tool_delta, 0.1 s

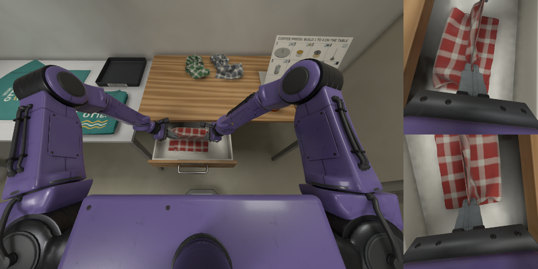R 33 704 353, -38 91 14, 1 -15 99, 3. L -158 700 358, 61 79 5, 0 7 -100, 3. Base. Head 0 62. Camera 1523, 0 88 47, 100 0 0

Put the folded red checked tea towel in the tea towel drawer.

R495488508500498500498 L490510505500497499497 B500500500
